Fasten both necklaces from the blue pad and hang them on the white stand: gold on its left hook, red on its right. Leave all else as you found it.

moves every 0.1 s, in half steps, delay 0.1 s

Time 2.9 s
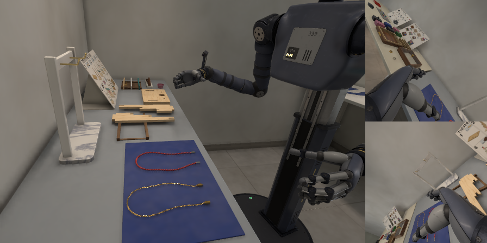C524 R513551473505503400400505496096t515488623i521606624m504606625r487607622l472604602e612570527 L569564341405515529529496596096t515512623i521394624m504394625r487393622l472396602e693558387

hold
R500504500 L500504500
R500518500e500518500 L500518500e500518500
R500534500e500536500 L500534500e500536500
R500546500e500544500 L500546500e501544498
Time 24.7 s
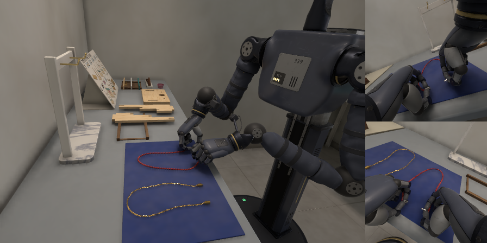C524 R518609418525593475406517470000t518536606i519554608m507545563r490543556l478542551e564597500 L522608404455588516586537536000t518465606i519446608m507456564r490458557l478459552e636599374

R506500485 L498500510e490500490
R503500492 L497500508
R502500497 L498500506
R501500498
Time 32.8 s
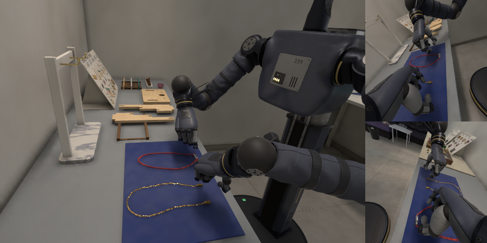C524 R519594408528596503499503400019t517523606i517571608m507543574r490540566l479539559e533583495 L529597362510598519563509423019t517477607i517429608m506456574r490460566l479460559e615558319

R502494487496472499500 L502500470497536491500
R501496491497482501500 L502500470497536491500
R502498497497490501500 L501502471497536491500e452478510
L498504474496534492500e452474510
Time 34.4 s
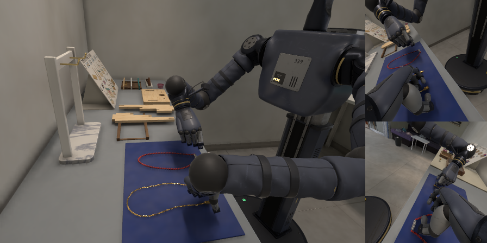C524 R520593405527596506522500402019t517523606i517571608m507543574r490540566l479539559e529580489 L527606353527596506521500402014t517474607i518433608m506456574r490460566l479460559e593554327

L490526510t500499500
L494520505t500499498i500504498m500500499
L498512503t500499500i499500500m499500500
L498508503i500499500
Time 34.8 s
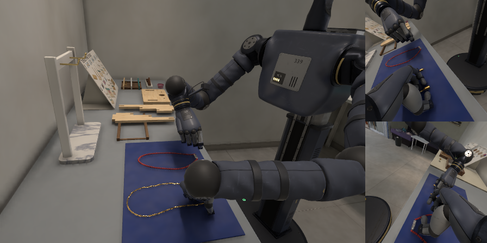C524 R520593405527596506522500402019t517523606i517571608m507543574r490540566l479539559e529580489 L525611355527596506522500402010t517471606i518436607m506456574r490460566l479460559e592556329

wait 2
Lm501500500
hold
Lt500496499i500504500
Lt500495499i500505500
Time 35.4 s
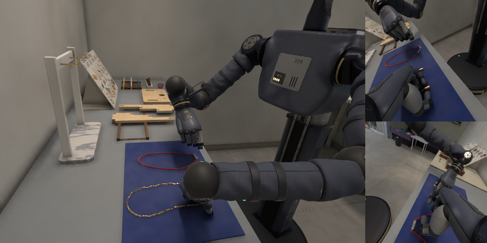C524 R520593405527596506522500402019t517523606i517571608m507543574r490540566l479539559e529580489 L525612356527596506522500402010t518470607i518435608m506456574r490460566l479460559e591557330

Lt500496500
Li501505500
Lt500499500i501505500
Lt500498500i501505500
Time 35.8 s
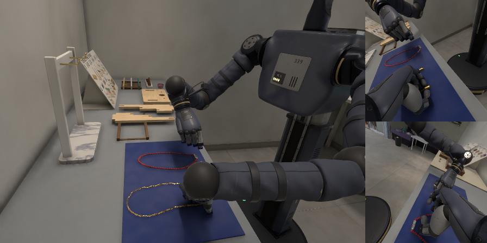C524 R520593405527596506521500402019t517523606i517571608m507543574r490540566l479539559e529580489 L525612356527596506522500402002t518466606i518441608m507456574r490460566l479460559e591557330

Lt500497500i500505500
Lt500501499i500501499
Lt500498498i500503498m500500499r500500499l500500499
Lt501494496i501505496m500500497r500500497l500500497
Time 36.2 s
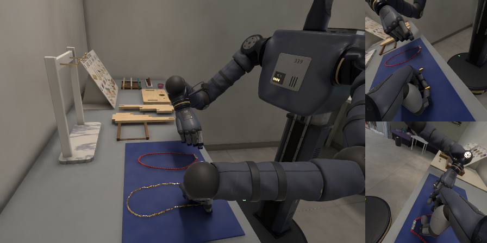C524 R520593405527596506521500402019t517523606i517571608m507543574r490540566l479539559e529580489 L525612356527596506522500402000t517466606i519445608m507456574r490460566l479460559e591557330

Li501506497
L500496500t501493497i501507497m500500497r500500497l501500498
L500492500502498501500m500500497r500500497l501499498
L502488497503488502500m500500497l500500498
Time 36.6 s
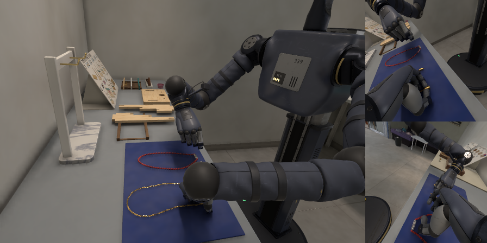C524 R520593405527596506521500402019t517523606i517571608m507543574r490540566l479539559e529580489 L525612356527596506522500402000t518464605i519445608m507456571r490460563l479460556e591557330

L503486495502478504500t500492497i501508496m500500497r500500497l500500498
L506488492504472505500
L506490492507466507500m500500497r500499497l500499498
L506494492506464509500e558506472
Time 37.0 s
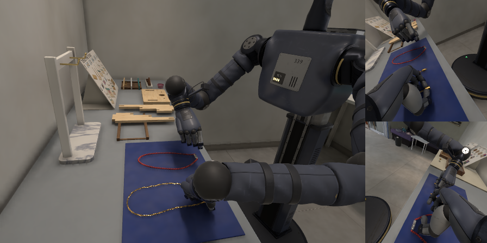C524 R520593405527596506521500402019t517523606i517571608m507543574r490540566l479539559e529580489 L525609355523597511536502407000t518464606i519446608m507456567r490460559l479460554e597558326

L506494492504464508500i502508495m500500497l500499498
L506496492504464508500r499499498
L506498492506462509500
L506498492507462507500m500499499r500499499l500499499
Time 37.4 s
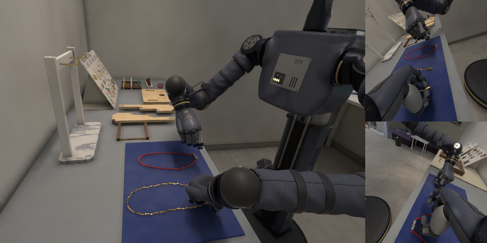C524 R520593405527596506521500402019t517523606i517571608m507543574r490540566l479539559e529580489 L526608353511597521562509422000t518464606i520445608m507456564r490458557l478459551e613559320

L506498492507464507500
L505498493506464509500
R501500498 L505498493504464508500
R502502487 L507500493504464508500
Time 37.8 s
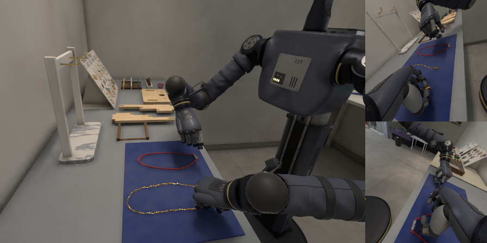C524 R520593405527596506521500402019t517523606i517571608m507543574r490540566l479539559e529580489 L527608352500596526578516440000t518464606i520445608m507455563r490458556l478458551e622560319

R504504473 L507500493506464509500
R506506456 L506500495506464509500
R508508442 L505500493505464506500
R507510437 L506500492505464506500
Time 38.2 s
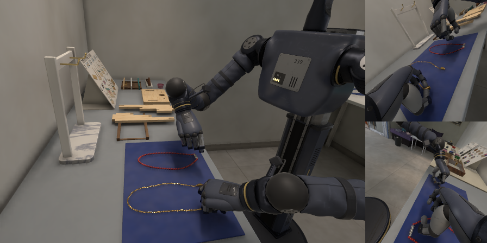C524 R521594399527596506522500402019t517523606i517571608m507543574r490540566l479539559e529580485 L527607351487595528591523464000t518464606i520445608m507455563r490458556l478458551e633560318

R507512437e486480461 L506500495504462508500
R508514440e473470472 L505500496504462508500
R504520445502502501500e482476470 L505498496506464509500
R501526460e497490473 L505500496506464509500
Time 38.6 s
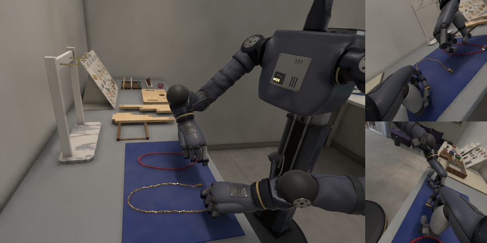C524 R523597384527596506522500402019t517523606i517571608m507543574r490540566l479539559e526575474 L528607349473593526595530495000t518464606i520445608m507455563r490458556l478458551e643561319

R498528474 L505500496504464508500
R497526486497500501500 L505500496505464506500
R498518492 L503500495505464506500
R498510496 L503500495503468507500
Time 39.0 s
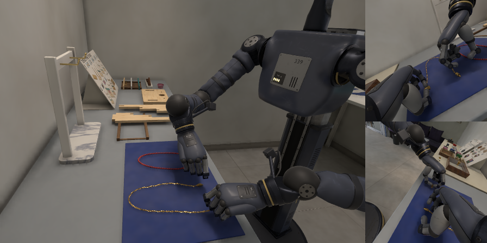C524 R523603378527596506521500402019t517523606i517571608m507543574r490540566l479539559e527575471 L529607348461590521591535521000t518464606i520445608m507455563r490458556l478458551e649573329

R499506497 L503500495501476506500
L502502497501486503500
Lt502493497i501508494r499499500
hold
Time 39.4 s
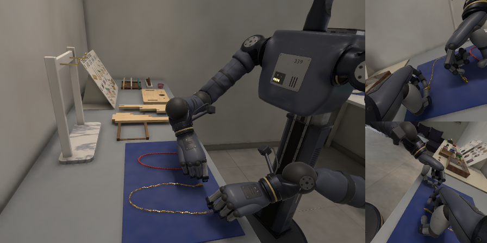C524 R523604378527596506521500402019t517523606i517571608m507543574r490540566l479539559e527575470 L529607347455588516586537535000t518464606i520445608m507455563r490458556l478458551e651579336

hold
R497508493t501505500i501495500
R496518488
R494526484i500495500
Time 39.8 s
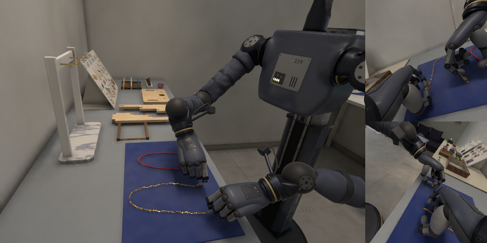C524 R522604377527596506521500402018t517524606i517569608m507543574r490540566l479539559e527575470 L529607347455588516586537535000t518464606i520446608m507455563r490457556l478458551e651579337

R494528484t500502500i500498500
R496524488
R497518493t499498500i500499500
R498514496t500501499i501496499m500500499r500500499l500500499
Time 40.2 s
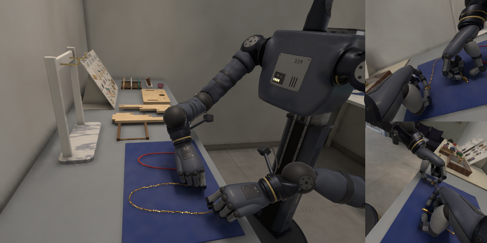C524 R521610374527596506521500402011t518528606i518565608m507543574r490540566l479539559e528575467 L529607347455588516586537535000t518464606i520446608m507455563r490457556l478458551e651579337

R499508497t500500499i500499500m499500500r500500501l500501500
R501504498t500504499i500497499m500500499r500500499l500500499
Rt500501501i499502501m500500501r500500501l500500501
hold
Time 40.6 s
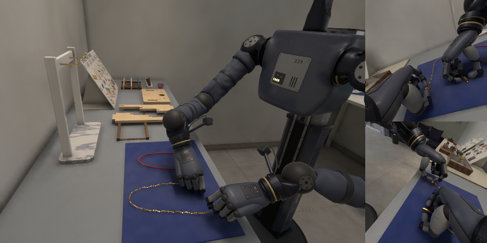C524 R521612373527596506521500402009t517529606i518563607m506543574r490540566l479539559e529576466 L529607347455588516586537535000t518464606i520446608m507455563r490457556l478458551e651579337

hold
Rt500503500i500495500
Rt500505500i501495500
Ri501495500
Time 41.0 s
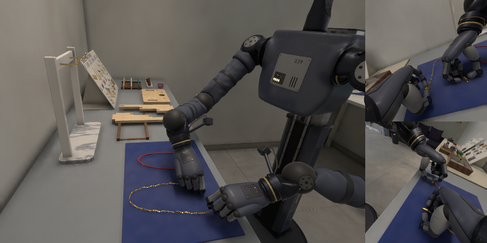C524 R521612373527596506521500402008t517530606i518563608m506543574r490540566l479539560e529575466 L529607347455588516586537535000t518464606i520446608m507455563r490457556l478458551e651579337

Ri501495500
Ri500495500
Rt500501500i500495500
Rt500498500i500499499
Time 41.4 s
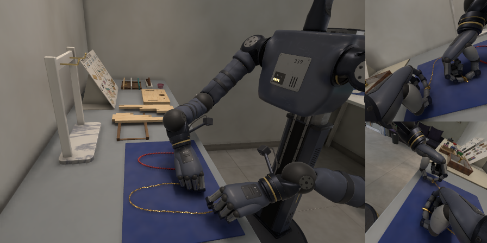C524 R521612373527596506521500402000t517535606i519557608m506543574r490540566l479539560e529576466 L529607347455588516586537535000t518464606i520446608m507455563r490457556l478458551e651579337

Rt501501499i501497498m500500499r500500499l500500499
Rt501505497i501495497m500500497r500500497l501500497
Rt501507496i501494496
Ri501495497m500500497r500500497l501501497
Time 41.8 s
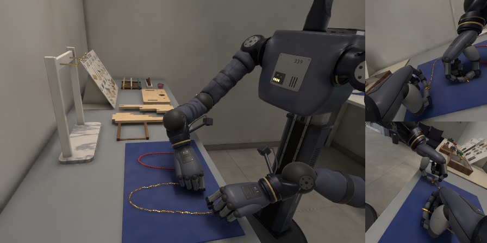C524 R521612373527596506521500402000t518535606i519554607m506543573r490540565l479539559e529576466 L529607347455588516586537535000t518464606i520446608m507455563r490457556l478458551e651579337

R500496500t500507497i501493497m500500497r500500497l501500497
R500492500m500500497r500500497l500500498
R499486502500510500500m500500497r500500497l500500498
R499486502503520499500i501494497m500500497r500500497l500500498
